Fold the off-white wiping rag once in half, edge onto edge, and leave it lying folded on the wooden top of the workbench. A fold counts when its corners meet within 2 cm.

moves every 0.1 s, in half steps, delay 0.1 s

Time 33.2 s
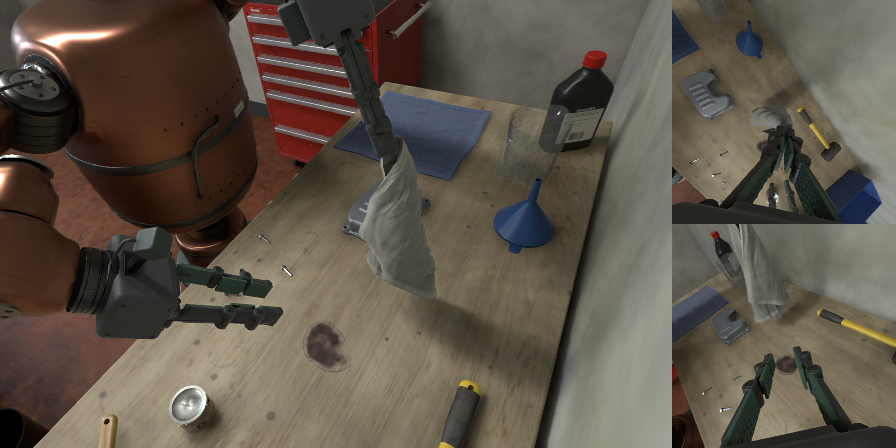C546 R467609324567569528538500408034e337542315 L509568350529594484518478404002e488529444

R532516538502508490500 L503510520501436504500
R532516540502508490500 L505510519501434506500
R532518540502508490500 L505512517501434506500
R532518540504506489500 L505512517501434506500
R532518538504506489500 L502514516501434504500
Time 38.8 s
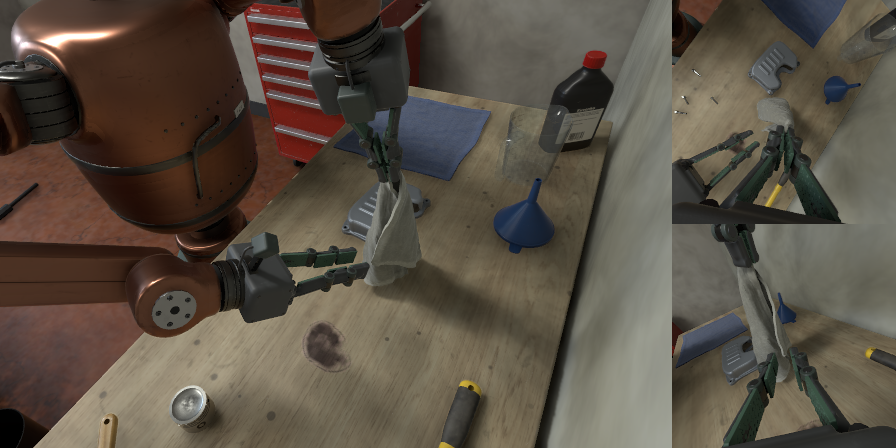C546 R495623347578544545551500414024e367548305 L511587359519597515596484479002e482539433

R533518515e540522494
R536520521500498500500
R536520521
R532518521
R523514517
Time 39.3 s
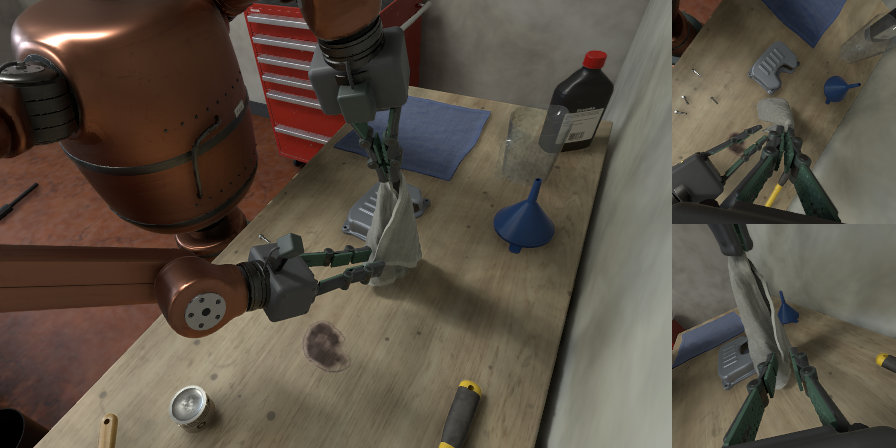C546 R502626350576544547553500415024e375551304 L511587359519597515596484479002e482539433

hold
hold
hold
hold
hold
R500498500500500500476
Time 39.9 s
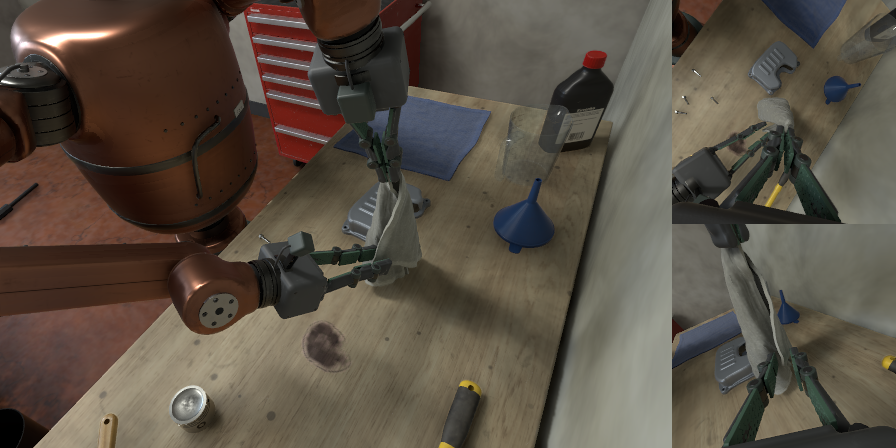C546 R504628351576544547553500415024e377555303 L511587359519597515596484479002e482539433

hold
hold
hold
hold
hold
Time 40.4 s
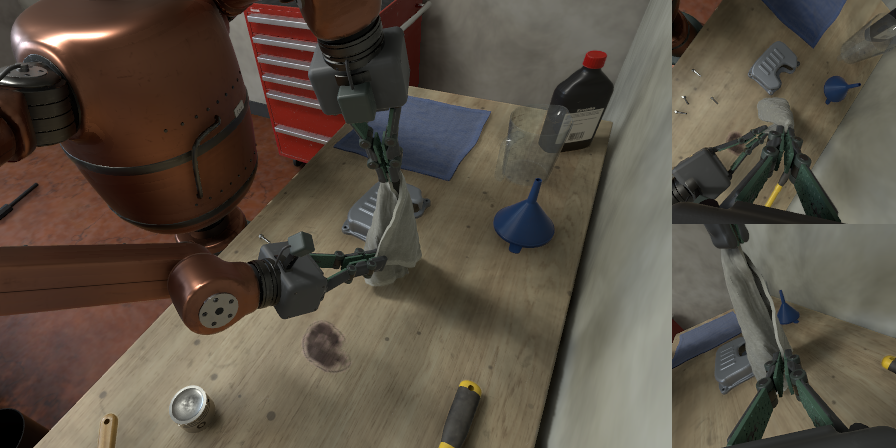C546 R504628351576544547553500415003e377555303 L511587359519597515596484479002e482539433

hold
hold
hold
hold
R492492489498500500500 L504498514500508500500
R482480476494498503500 L508498525502520502500
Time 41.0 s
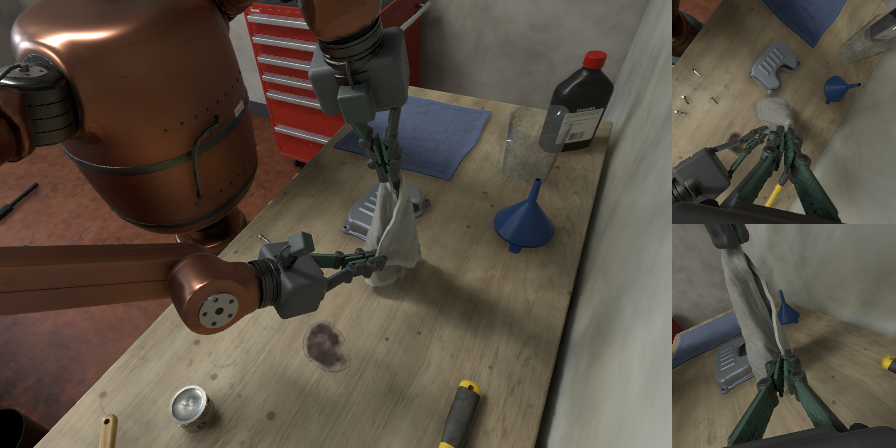C546 R504628351576544547553500415002e377555303 L511587359519597515596484479002e482539433

R470464464489496506500 L510496537505538503500
R464452463485494508500e484408525 L508494541505552505500
R462446463483492511500e480410527 L504492538507562505500
R463444467483492511500e478418528 L499492533507568505500
R465442473483492511500e478428528 L494492527507570505500
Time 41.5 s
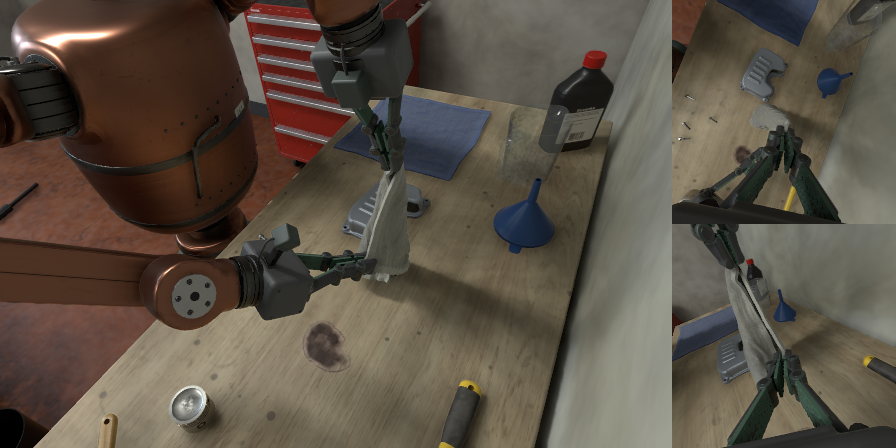C546 R498620344573551545555495417002e373537308 L513587366521597512586487450002e493537445

R468442475481492511500e471446523 L491490524507570503500
R469446481481492511500e466468515 L489490522507570503500
R469448481481490511500e467480511 L487490518509572503500
R469452483482490513500e469484509 L482492515509572505500
R469454483482492513500e471484510 L482492513509570505500
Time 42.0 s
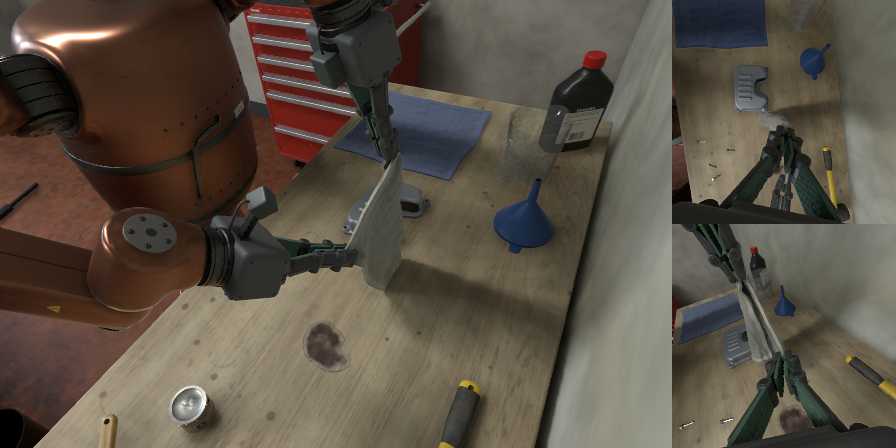C546 R492608340567561542560489421002e366530311 L511585370523597505551492414002e499535453

R469456484479492511500e473484510 L480494513509570503500
R468456487479492511500e475484510 L477494512508570501500
R468458489481492511500e477486510 L473494510508572497500
R466460489481492511500e479488509 L471494509508572497500
R466464491481492511500e481498505 L469496507507570495500
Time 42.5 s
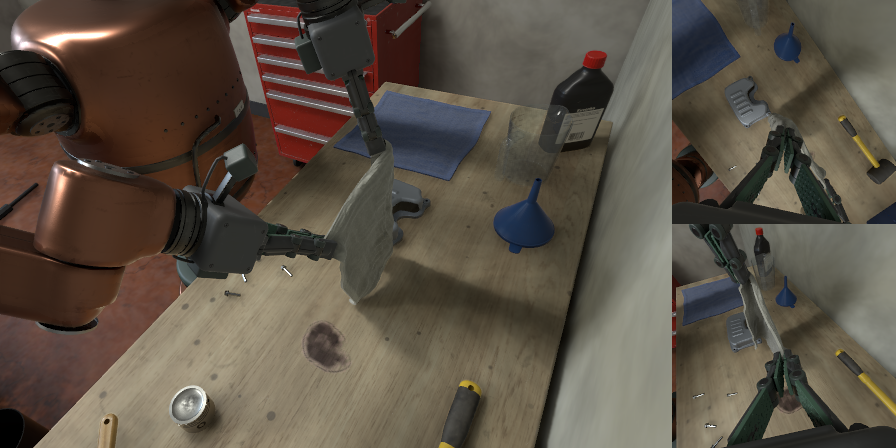C546 R486600337561570537565484425002e362527313 L507584372523597499508497400002e502535458

R466464491481492511500e480500503 L469496507507570495500
R467466493481492511500e484502502 L468498505507570495500
R465470493481492511500e486502502 L466500505510572497500
R465474495479492511500e488504502 L466502505510572497500
R467474495479492511500e488506500 L466500505508572497500
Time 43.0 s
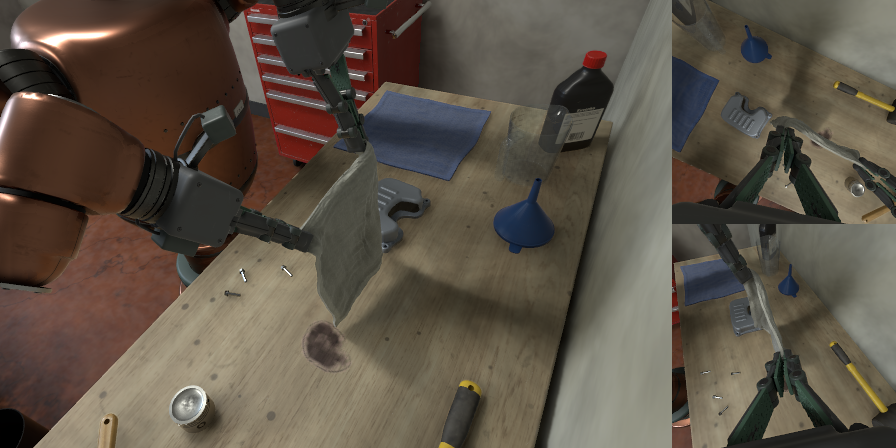C546 R479593335553579531570480431002e357527314 L500583373525597492459503409002e504534462

R467476497481490511500e492506499 L464500505508570497500
R465478497481492511500e494506499 L464500505507570495500
R465482497481492511500e494502501 L464502503507570493500
R463484498481492511500e494502501 L462504504507572491500
R465486499481492511500e496500501 L462504504507572491500
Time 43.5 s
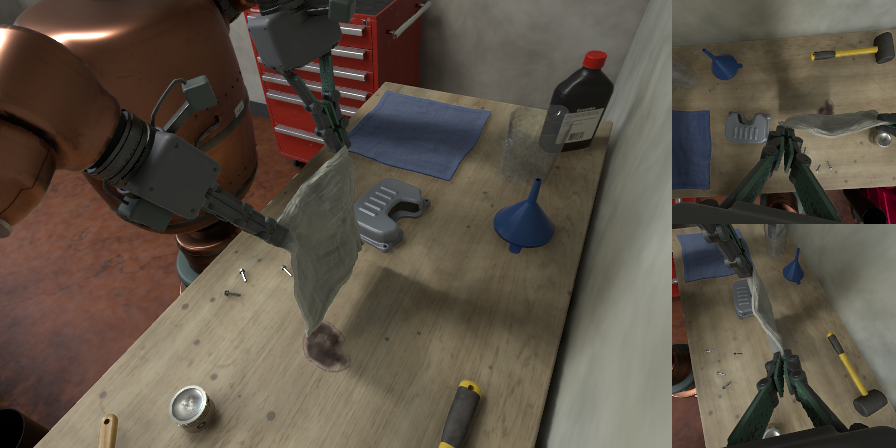C546 R472588334546586522575476438002e355529314 L493584374523596486421510440002e506535464

R465488499481492511500e496500501 L464502503507572491500
R465488499482492513500e498496502 L464502503506570489500
R465490499481490511500e498498502 L464502503506570489500
R465488499481490511500 L462500504506570489500
R464490500481492511500 L464498503506570489500
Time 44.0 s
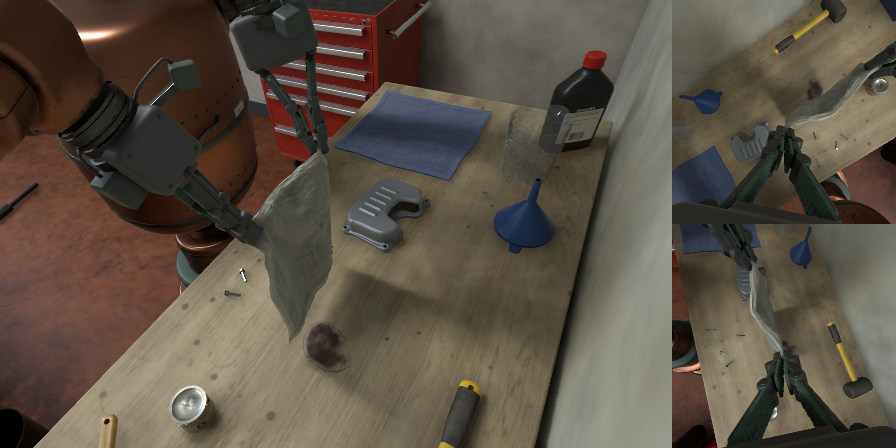C546 R465586334538592513580475446002e354529314 L486585374521596479403518486002e508536466

R465492499481492511500 L464498503507568491500
R467494499481494511500 L466498501505564491500
R473494498485494508500 L472498500503554493500
R482496499489496508500 L480498501503542493500
R488498500
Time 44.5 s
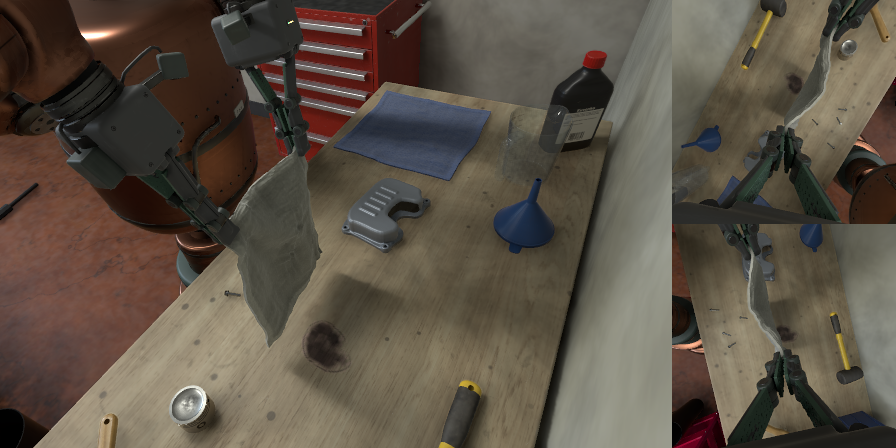C546 R458584333531595502585474454002e352528315 L478584375516595474409525534002e509538467

R494498501496498503500 L494498503502512498500
hold
hold
L500500500
L500500500
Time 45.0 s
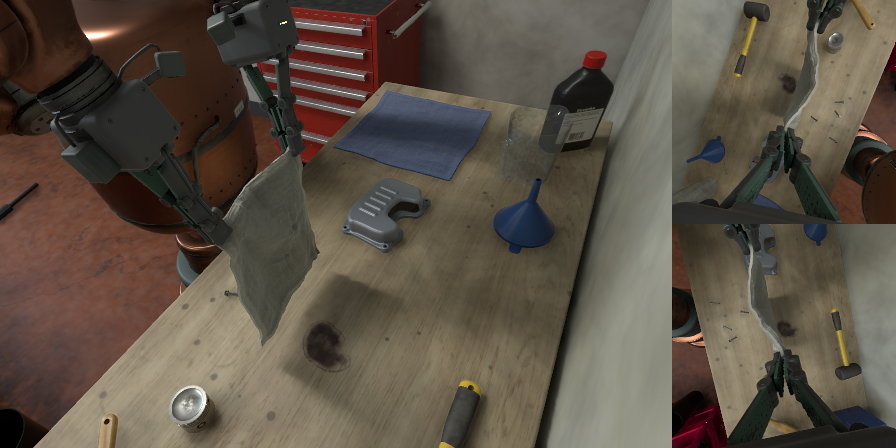C546 R457584333529596501586474455002e353527315 L477584375516595473413526541002e509538467

hold
hold
hold
L500500500
hold
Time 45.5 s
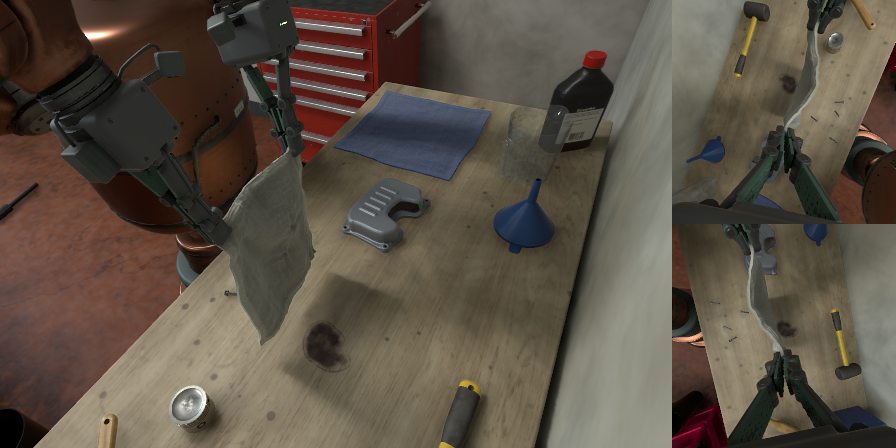C546 R457584333529596501586474455002e353527315 L477584375516595473412526541002e509538467

hold
hold
hold
hold
hold
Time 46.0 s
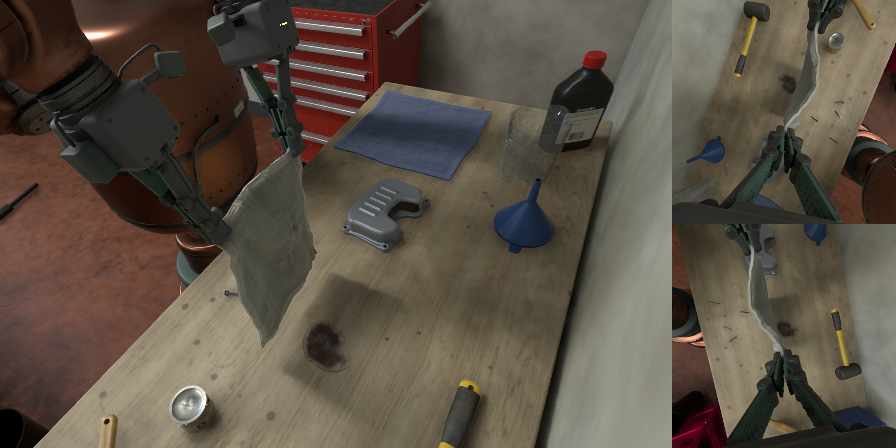C546 R457584333529596501586474455002e353527315 L477584375516595473412526541002e509538467

hold
hold
hold
hold
hold
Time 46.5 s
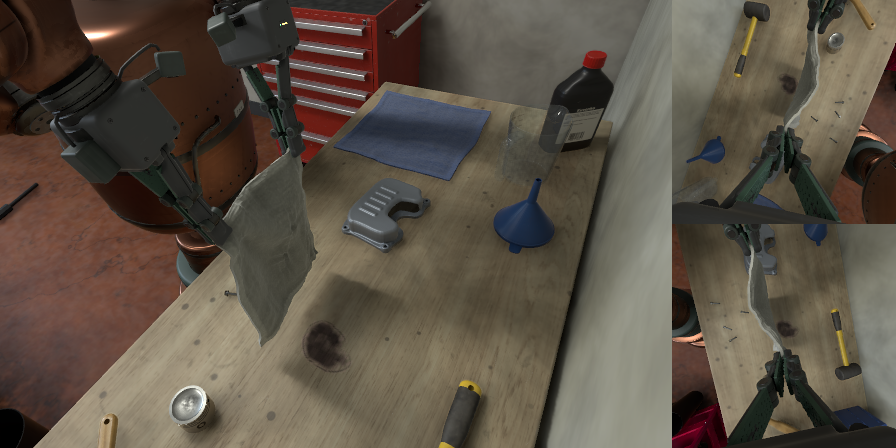C546 R457584333529596501586474455002e353527315 L477584375516595473412526541002e509538467

hold
hold
hold
R514514496 L512514496
R526530488 L526530488
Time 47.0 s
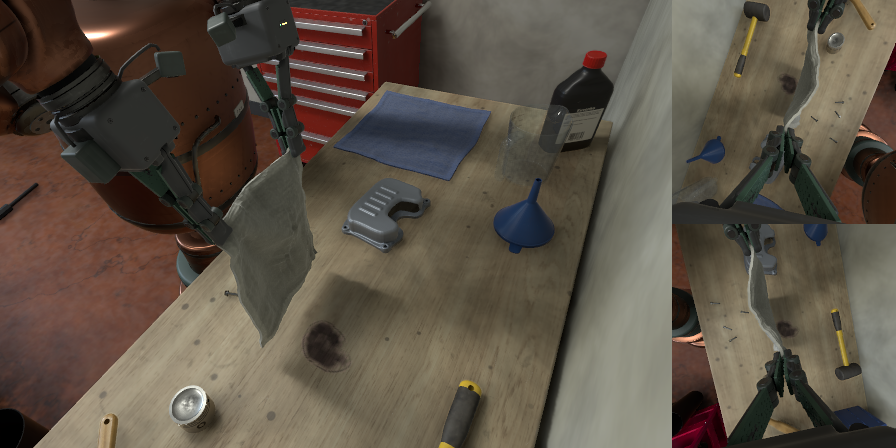C546 R457584333529596501586474455002e353527315 L477584375516595473412526541002e509538467

R543550479 L543550479
R556562471 L557562473
R562568468 L562568472
R564570468 L566570472
R564568468 L566570470
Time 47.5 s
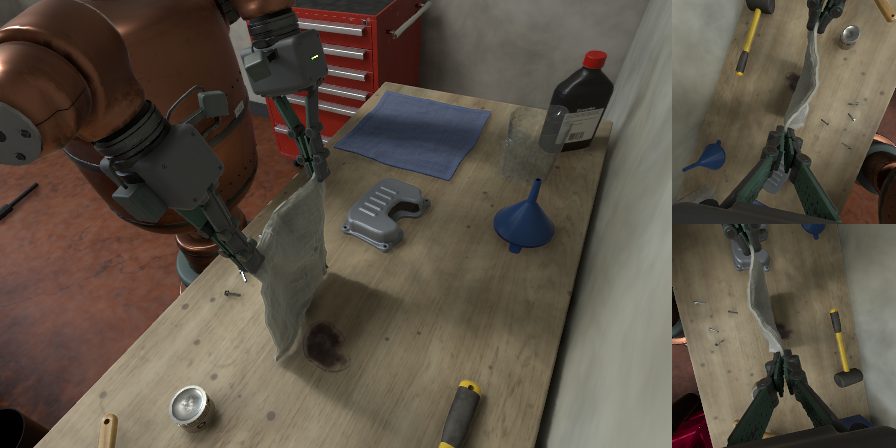C546 R466595329528596501586475455002e361526314 L487595370515595474412525541002e510544466

R566568466 L568568469
R568568465 L568568469
R568568465 L568568469
R568568465 L568568469
R568568465 L568566469
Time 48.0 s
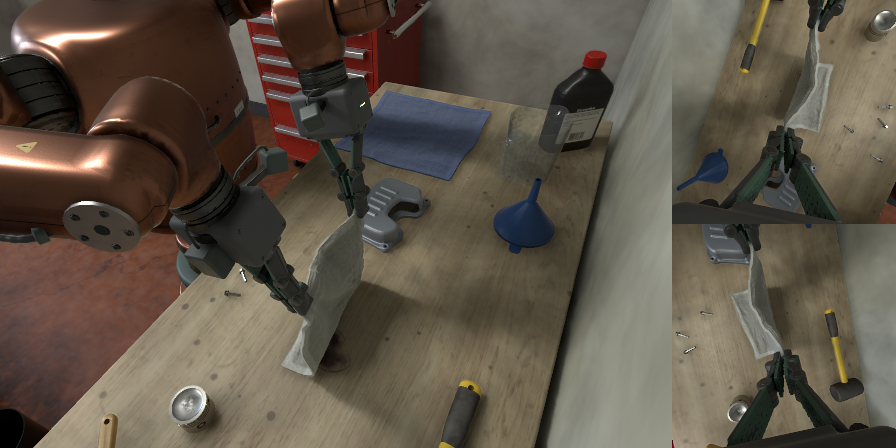C546 R481610321528596501586475455002e378527312 L502611363515595474412525541002e512555465

R566568466 L568568469
R566568468 L568566467
R566566466 L568568469
R566564468 L566564470
R558556471 L559558473
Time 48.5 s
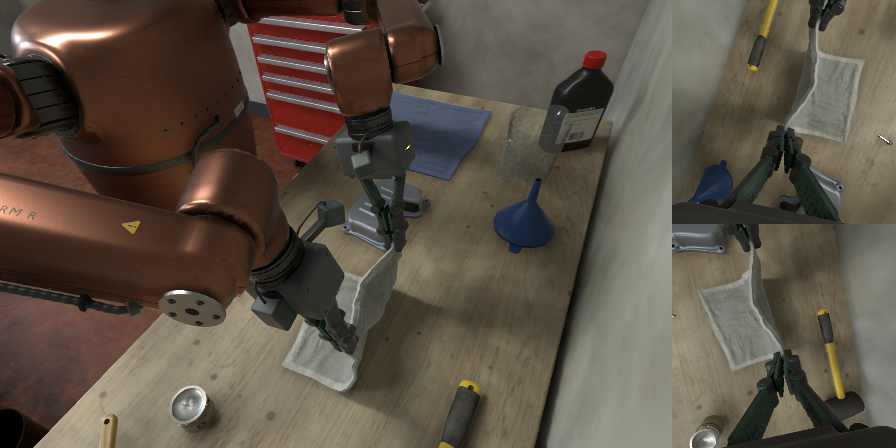C546 R495624314528596501586475455002e393533312 L516624356515595474412525541002e511564460

R547546477 L547546479
R528528486 L528528488
hold
R504504499 L504504499
hold
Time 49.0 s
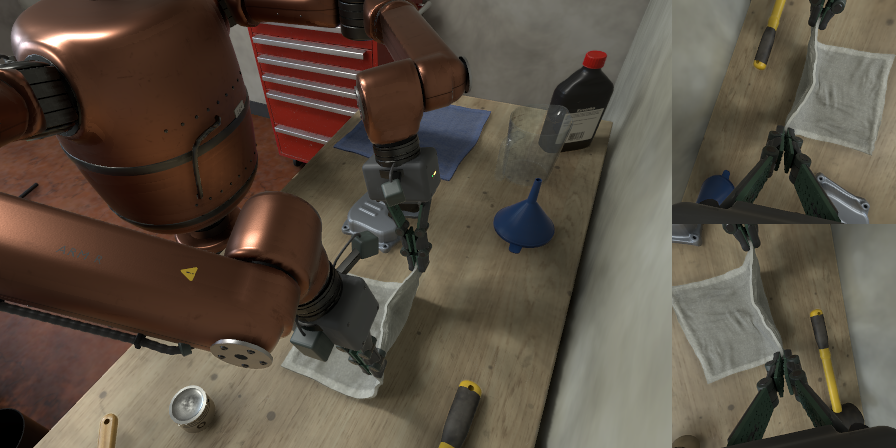C546 R501631311529596501586475455002e400537312 L522631353515595473412526541002e510568458

hold
hold
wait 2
L498496500
hold
hold
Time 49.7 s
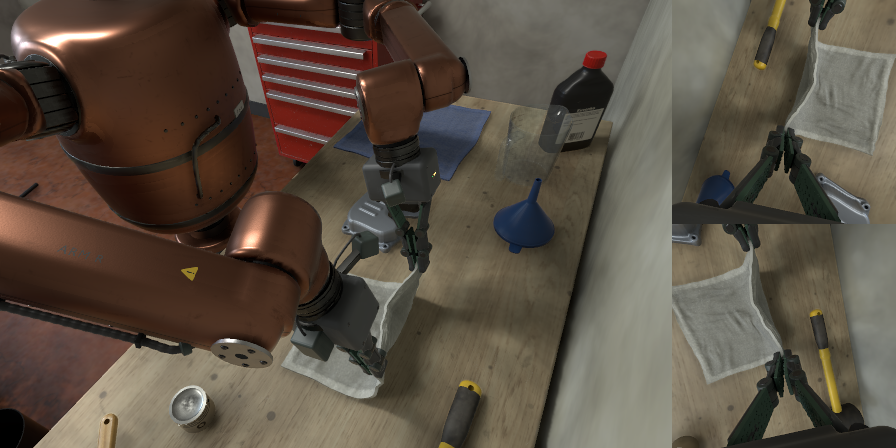C546 R501631311529596501586474455002e400537312 L522631353516595473412526541002e510568458

hold
hold
R485498506 L481500509
R466500513 L462500518
R441502521 L436504530
R422506530 L419506537
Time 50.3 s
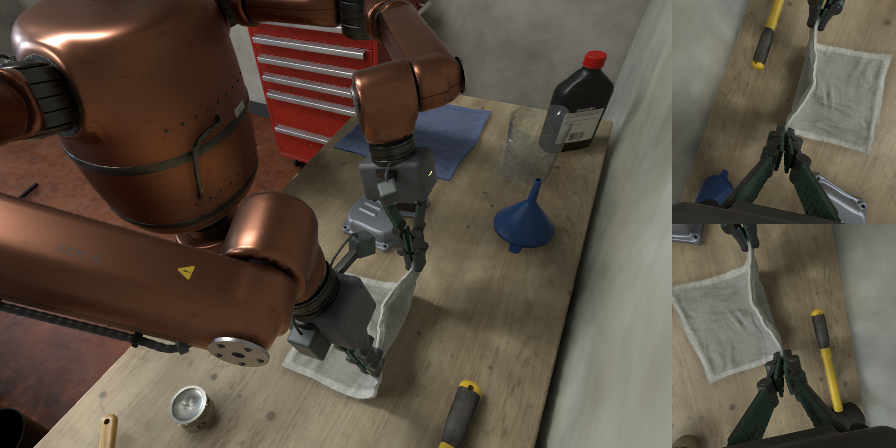C546 R498631312529596501586474455002e396536311 L519631355516595473413526541002e511567460

R416514531 L413514540
R420520531 L413522540
R426528530 L419528537
R430534529e444514488 L423534536
R431538527 L426538534
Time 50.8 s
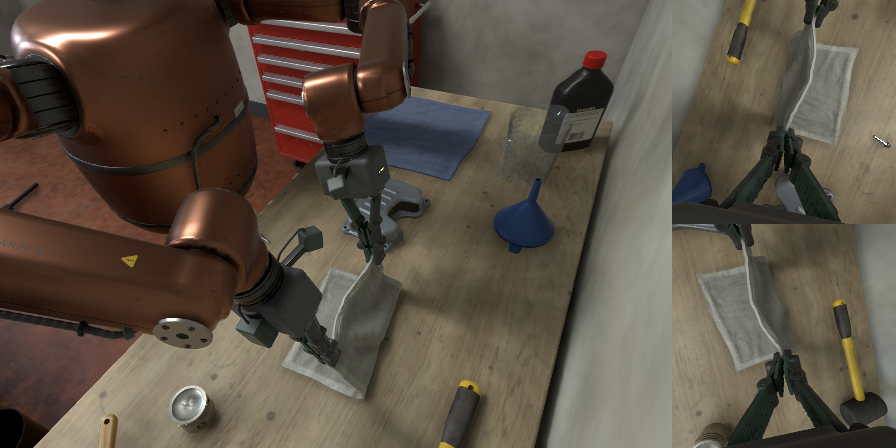C546 R484634317530596500585474455002e385535310 L503634361516595473413527541002e513567464

R433540526 L428542533
R441540523 L438540528
R451538522 L449538522
R460538518 L460536518
R466538515 L466538513
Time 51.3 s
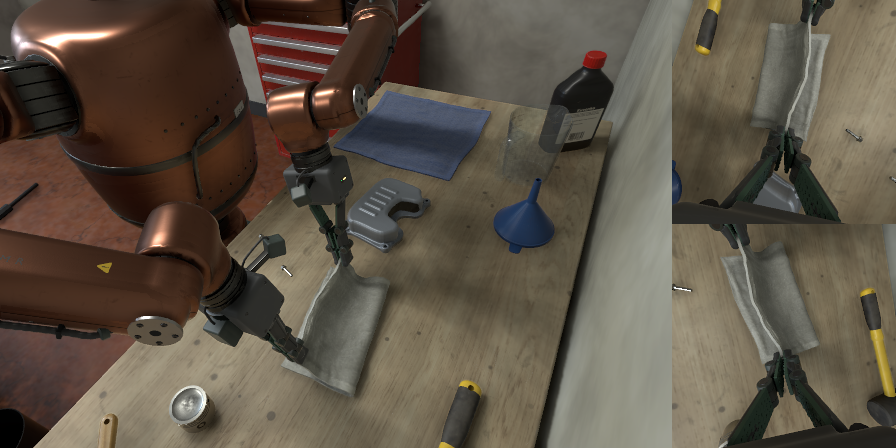C546 R471642322529596500585474455002e376538308 L490642367516595473413526541002e513570465

R472538512 L472538512
R477534510e491522493 L477536510
R485524506 L485524506
hold
hold
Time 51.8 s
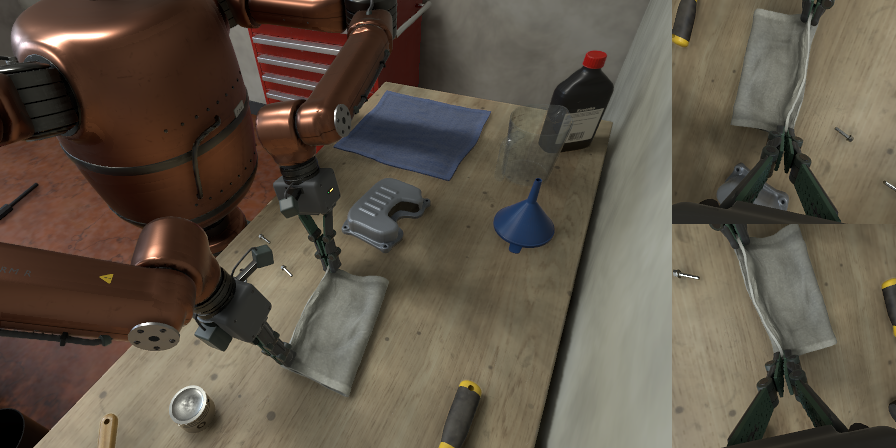C546 R465649324529596501586474455002e374541307 L484649370516595473412526541002e513574464

hold
L500500502
hold
hold
hold
L502500502
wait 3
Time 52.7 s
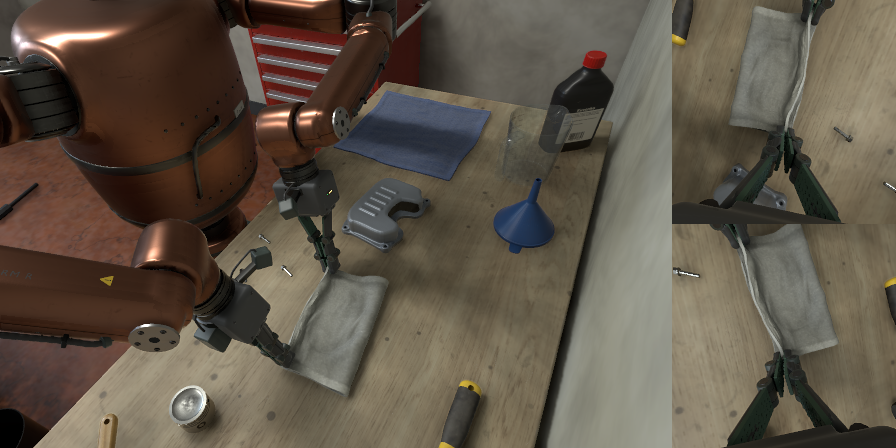C546 R465650324529596501586474455002e373541307 L484650370516595473412526541002e513574464

R500500500500500500537 L498500500500500500538
hold
hold
hold
hold
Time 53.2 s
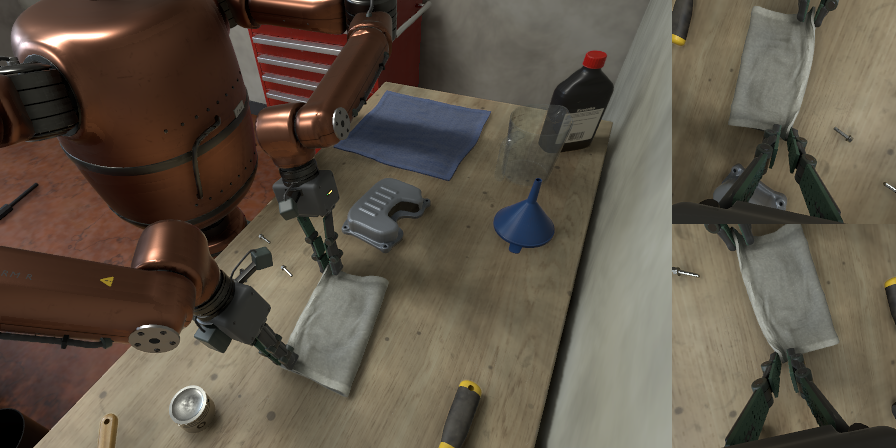C546 R465650324529596501586474455018e373541307 L484650370516595473412526541018e513574464

hold
hold
hold
R500496502 L500496502
R498478500 L500480502
R498458498 L503458504
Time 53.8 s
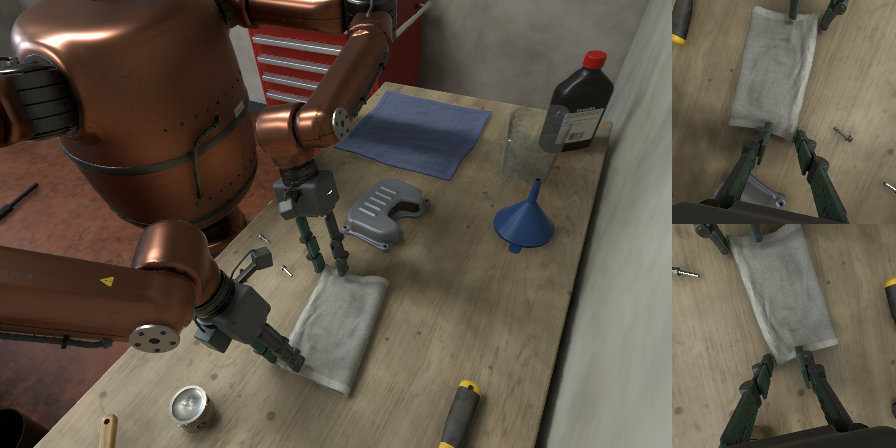C546 R465650324529596501586474455039e373541307 L484650370516595473412526541040e513574464

R497440492 L503440510
R493428483 L507428519
R487412470 L511412533
R484400460 L517400542
R481404458 L517404544
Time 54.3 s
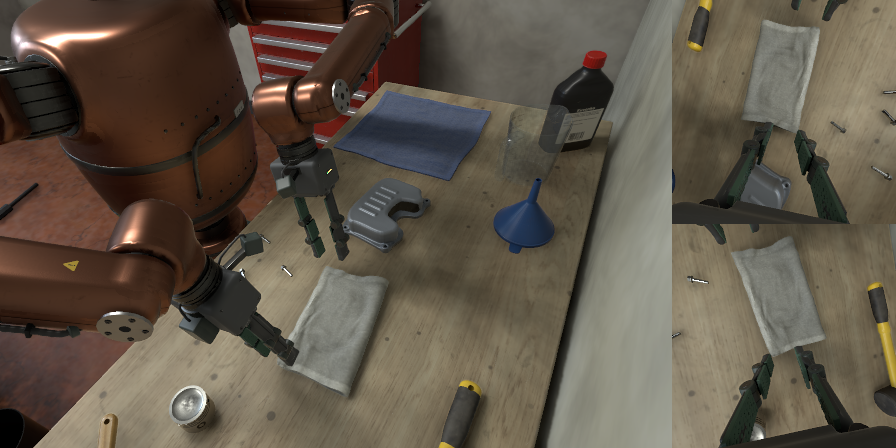C546 R464636321529596501586474455039e364539308 L486636373516595473413526541040e515565469

R484420464 L514420538
R490450477 L510450525
R496474488 L506474513
hold
L500496502
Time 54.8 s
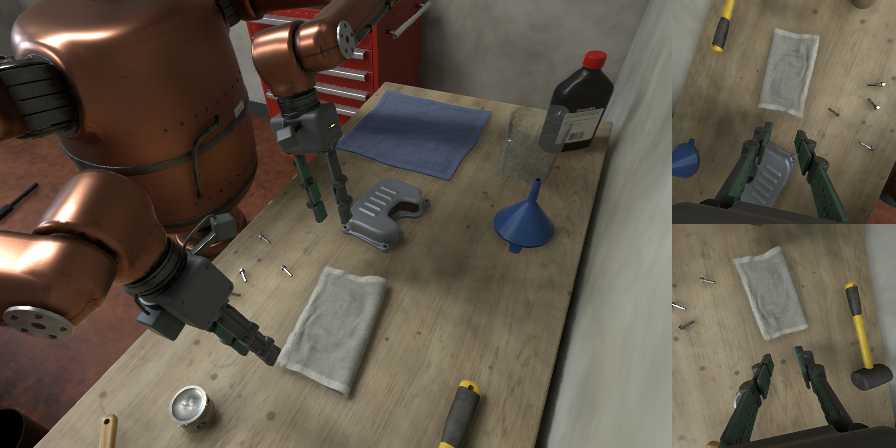C546 R461624315529596501586474455039e358538309 L488624379515595473413526541040e517560474

hold
hold
hold
hold
hold
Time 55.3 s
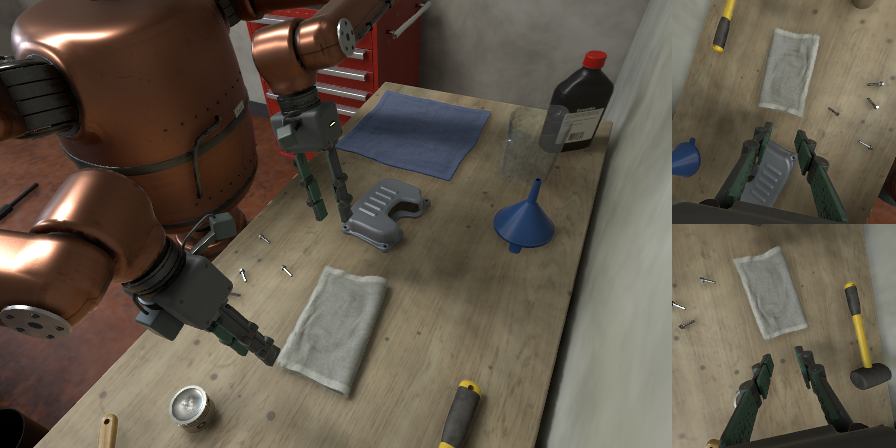C546 R461623315529596501586474455039e358538309 L488623379516595473412526541040e517560475

hold
hold
hold
hold
hold
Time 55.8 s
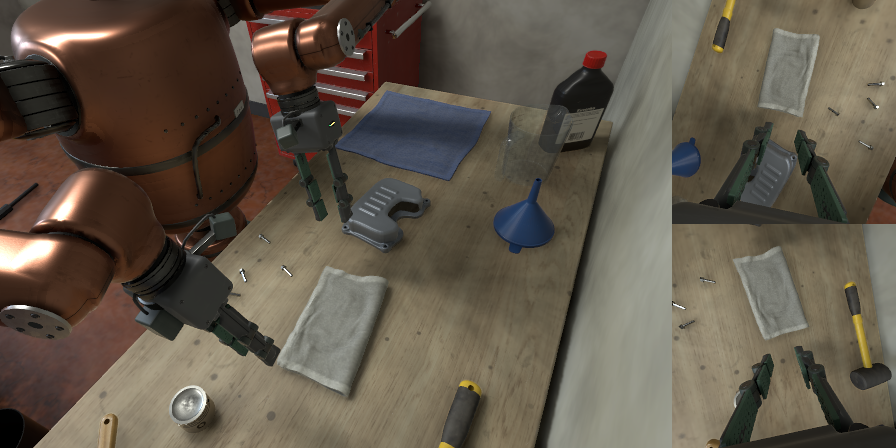C546 R461623315529596501586474455039e358538309 L488623379516595473412526541040e517560475

done
